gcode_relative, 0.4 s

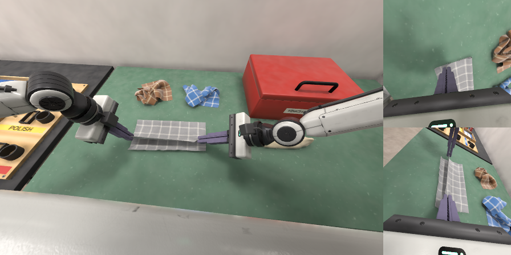R 392 -5 846, 20 76 -63, 96 -1 29, 2. L 380 266 844, 21 -14 -97, 98 -1 22, 2. Base. Head 6 54. Camera 142 7 1268, 58 6 -81, 10 -99 0

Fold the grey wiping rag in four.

T1 G91 G1 X-6.0 Y-0.2 Z-11.7 A-0.8 B-2.0 C0.0 S0.0
T2 G91 G1 X-6.3 Y-0.4 Z-10.0 A0.0 B-1.3 C0.0 S0.0
